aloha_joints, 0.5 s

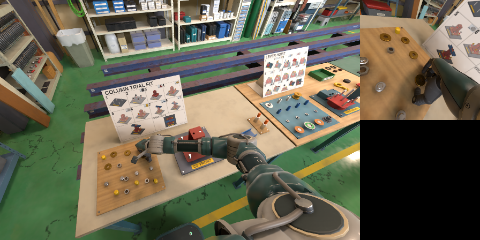R joints 44 29 -77 93 27 -49 50, 512 39 863, -6 12 -99, 91 42 0, 29, tips 16 17 107, 16 77 107, 6 44 74, -10 40 66, -22 39 60. Torso joints 838. Base. Head -20 49. Camera 127 -30 1556, 61 -22 -76, -34 -94 0
[0.759, 0.503, -1.348, 1.617, 0.477, -0.848, 0.872, 0.30, 0.016, 0.017, 0.107, 0.016, 0.077, 0.107, 0.006, 0.044, 0.074, -0.010, 0.040, 0.066, -0.022, 0.039, 0.060, 0.838, 0.000, 0.000, 0.000, -0.349, 0.859]

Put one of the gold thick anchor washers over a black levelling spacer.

[0.755, 0.499, -1.349, 1.608, 0.473, -0.843, 0.871, 0.21, 0.017, 0.023, 0.107, 0.016, 0.072, 0.108, 0.006, 0.044, 0.075, -0.010, 0.040, 0.066, -0.021, 0.039, 0.059, 0.838, 0.000, 0.000, 0.000, -0.349, 0.859]
